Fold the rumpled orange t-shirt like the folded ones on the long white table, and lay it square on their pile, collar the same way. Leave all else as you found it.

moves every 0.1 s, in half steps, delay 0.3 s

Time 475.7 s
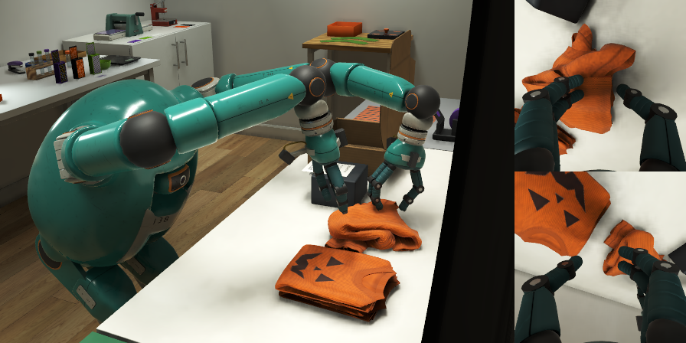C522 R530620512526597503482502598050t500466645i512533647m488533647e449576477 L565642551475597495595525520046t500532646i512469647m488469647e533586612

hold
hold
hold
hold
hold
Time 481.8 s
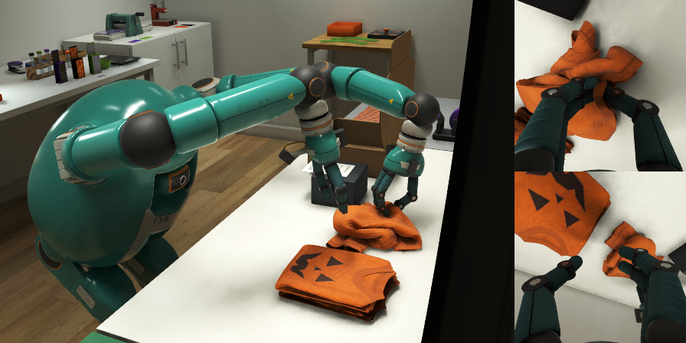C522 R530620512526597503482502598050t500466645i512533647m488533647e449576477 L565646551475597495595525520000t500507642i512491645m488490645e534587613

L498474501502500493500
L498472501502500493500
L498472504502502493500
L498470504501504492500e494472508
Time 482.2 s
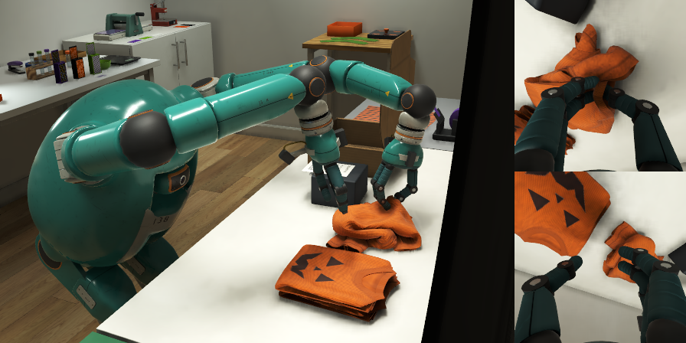C522 R530620512526597503482502598050t500466645i512533647m488533647e449576477 L565640551480598496596520520000t500507642i512491645m488490645e533582614

L498470504501504492500e492470506
L497468503501504492500
L498468504502504493500
L500468506502504493500
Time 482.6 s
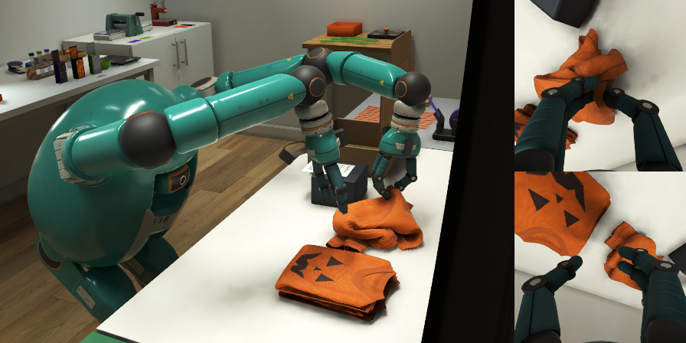C522 R530620512526597503482502598050t500466645i512533647m488533647e449576477 L565634552486599497597514518000t500507642i512491645m488490645e532576616

L500466506502504493500
L498466507502506493500
L498464507499506493500
L498464507499504493500t500479487m500519490
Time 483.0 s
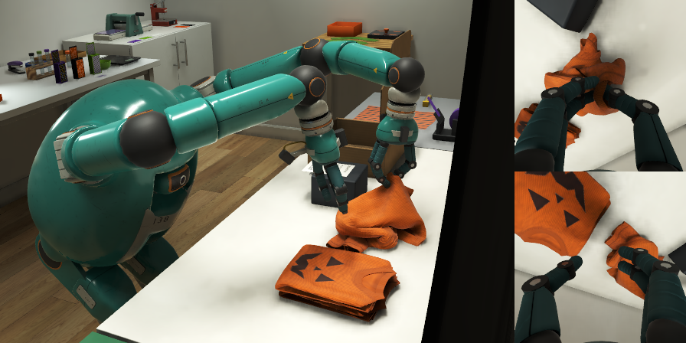C522 R530620512526597503482502598050t500466645i512533647m488533647e449576477 L564626553492600499598508515000t500507642i512491645m488490645e530572617

L498462507502504493500
L498466507502504493500
L498478504
hold
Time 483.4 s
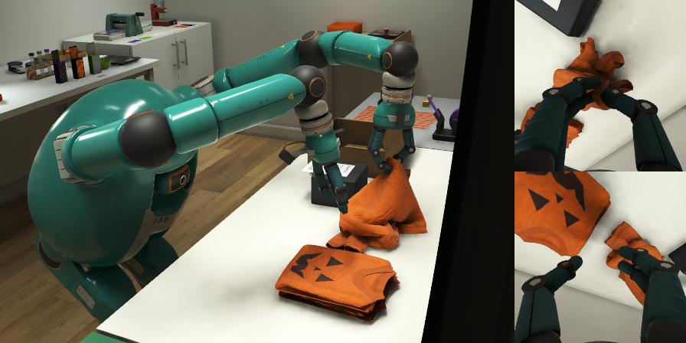C522 R530620512526597503482502598050t500466645i512533647m488533647e449576477 L564618554497600499599503512000t500505641i512493644m488491644e529567619

hold
hold
hold
hold
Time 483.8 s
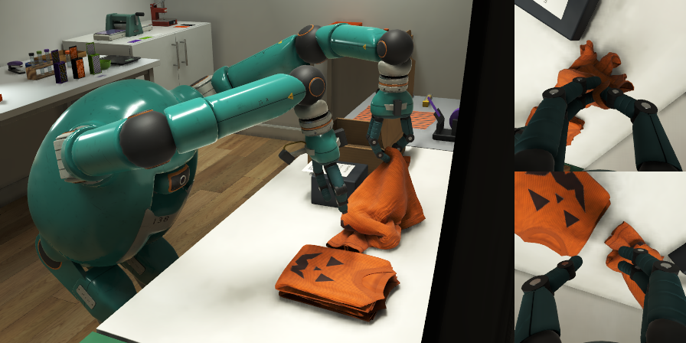C522 R530620512526597503482502598050t500466645i512533647m488533647e449576477 L564615555500600500599500510000t500504641i512493644m488491644e528566620

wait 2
R477484485503494497500 L490478495500510500500
R454470473505488493500i500499500m500499500 L481458490500520500500
R445462466506486492500 L476448487500524500500
R446464467505486493500t500501500 L476450487500522500500
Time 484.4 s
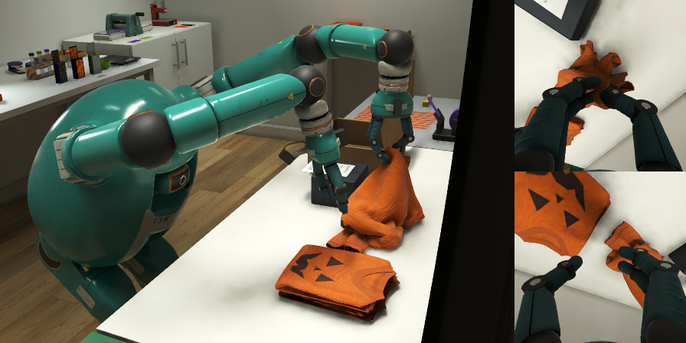C522 R528618511526596504480502598050t500466645i512533647m488533647e447576476 L563613555500600500600500507000t500504641i512493644m488491644e528565619

R450466469505486493500 L478454490500522500500
R453468472506486492500i500499500m500499500 L477456491500522500500
R457470476506486492500e444498480 L475460489500522500500
R460472481506486495500e452496486 L475464489502524499500
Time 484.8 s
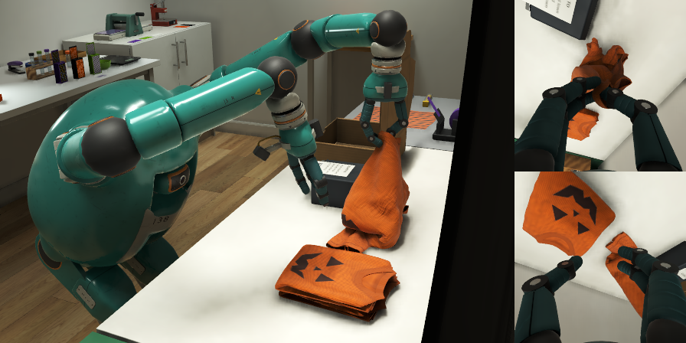C522 R516610504532594511470499595048t500467645i512532647m488532647e433576467 L558602552500600500599500490000t500504641i512493644m488491644e524561616

R467472489506486495500t500501500 L475470492500524500500
R472476495506486492500 L475474492500522500500
R476478499506486492500 L475478495497528500500
R479480502508486491500i500499500m500499500 L475482495493534498500
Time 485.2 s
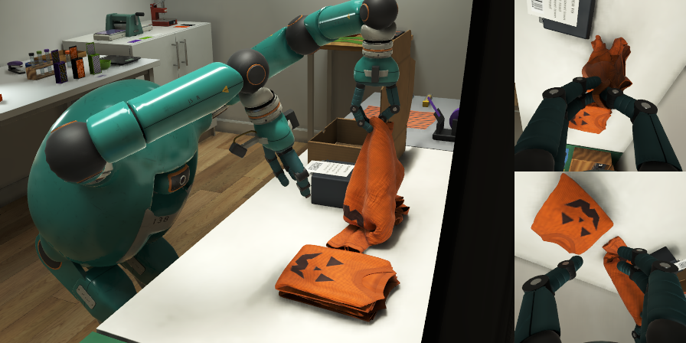C522 R507604500535592519459497591047t500467645i512532647m488532647e421576464 L552594550500600500596500472000t500504641i512493644m488491644e521558614

R481480505508486491500t500501500 L473484496492536496500
R484482506508486491500 L473484496492536496500
R483482504508486491500 L473484496492536496500
R483482504508486491500t500501500i500499500m500499500 L471484496492536496500e498488523
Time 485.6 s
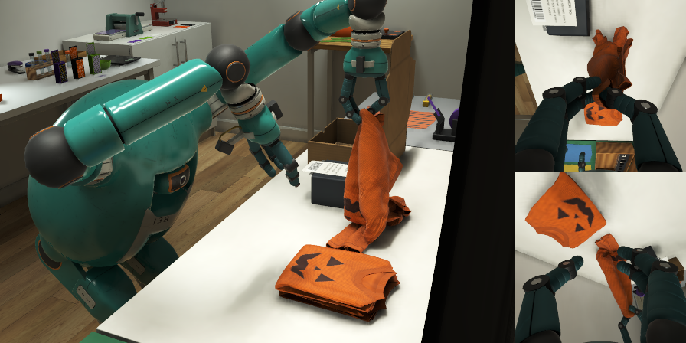C522 R503599501539588528449495586046t500468645i512531647m488531647e415577462 L547590549502600496586497450000t500504641i512493644m488491644e521556617

R483482504508488491500 L470484499492536496500e498488523
R484482506508488491500 L472486498490536498500
R484482506509486489500 L472488498490538498500
R485484504509486489500t500501500i500499500m500499500 L470488499492536496500
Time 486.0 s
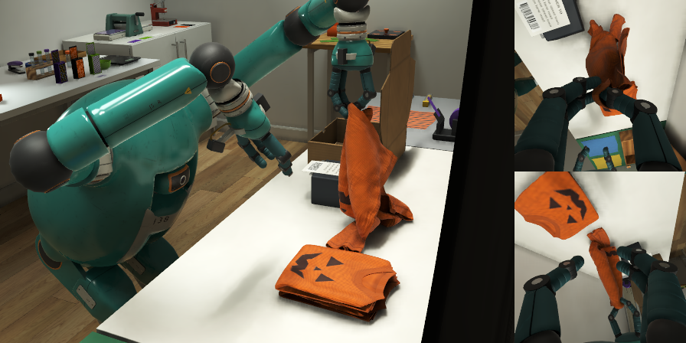C522 R499595502542583537441495580045t500469646i512530647m488530647e409578461 L540586548503599489569490428000t500504641i512493644m488491644e521554622

R485484504508486491500 L469488500492536496500
R485486504508486491500 L467488499493536498500m500520491
R487486503508486491500 L469490500493536498500
R487488503508486491500i500499500m500499500 L469492500492536496500
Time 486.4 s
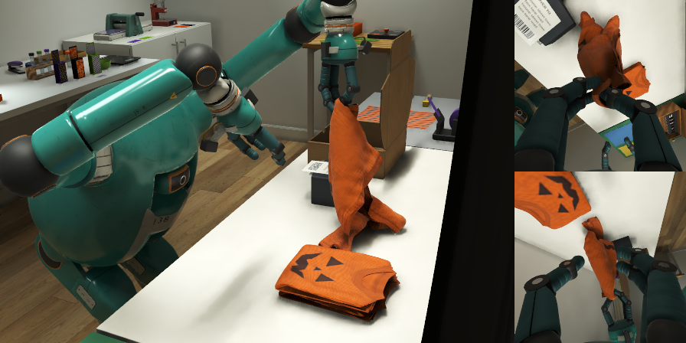C522 R495591504544577547432494573043t500469646i512530647m488530647e405580460 L534583547502598482546483413000t500504641i512493644m488491644e522554626

R488488505508486491500 L470492502492536496500m500520490
R488490505508486491500 L469492503492536496500
R490490503508486491500 L467494501490538498500
R491492502508486491500t500501500i500499500m500499500 L467496501490538498500e503502516
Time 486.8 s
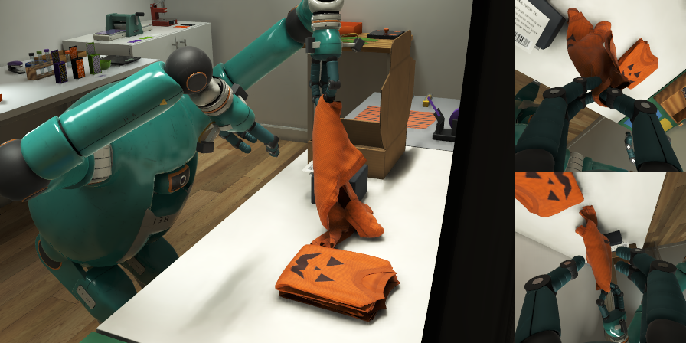C522 R492588505544570556424496565042t500470646i512529647m488529647e401581459 L527581547499597476520477405000t500504641i512494644m488491645e523555629

R493492504508486491500 L467496504493536498500
R493494504508488491500 L466494503492536496500
R494496502508488491500 L466498503492536496500i500517491
R494498502508486491500e493498501 L467500504493534498500
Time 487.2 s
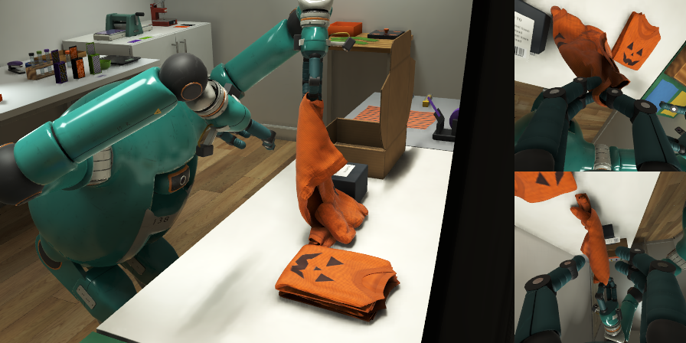C522 R490586506542564565417498556041t500470646i512528647m488528647e400582459 L519580548493595471491470405000t500504641i512494644m488491645e524555633

R496498501506492495500 L480500504496520498500
hold
Li500517491
hold
